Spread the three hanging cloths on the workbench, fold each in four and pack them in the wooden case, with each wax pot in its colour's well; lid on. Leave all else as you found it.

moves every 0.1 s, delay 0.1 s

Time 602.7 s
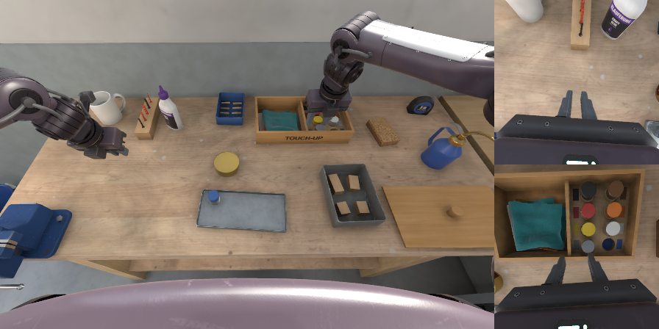C556 R553630377498599514599500512043e592542306 L411629349500594533600500500016e374554262 E500556

R462499472500489500500e497497501
R462500471500489500500e493497503
R462500471499489500500e491498504
R462500471499489501500e490501505
R462500471500489501500e487500506
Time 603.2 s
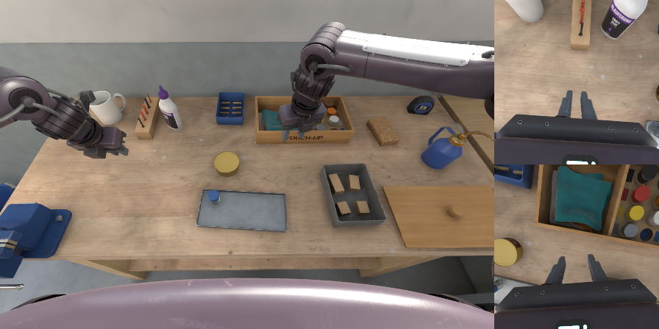C556 R531629361496599513595500532043e590541307 L411629350500594533600500500016e375554262 E500556

R462501471500488500500
R462501472500489500500
R462501471500489500500
R463502471500489500500
R463503472500489501500
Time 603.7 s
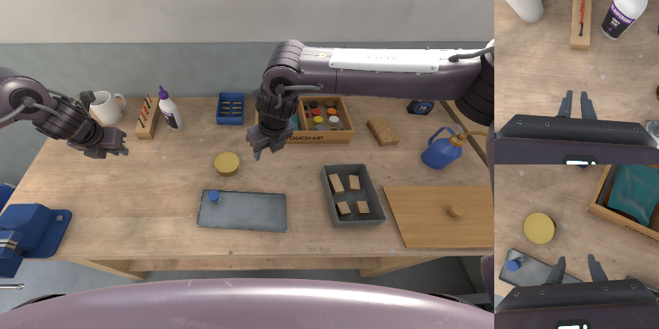C556 R510630346493599512586499552043e580541311 L411629350500594533600500500016e375554263 E500556

R463503472500489501500e473501507
R463505471500489500500e470502507
R463506471500489500500e468505506
R463508471500489501500e468504504
R464510473500489501500e468507503
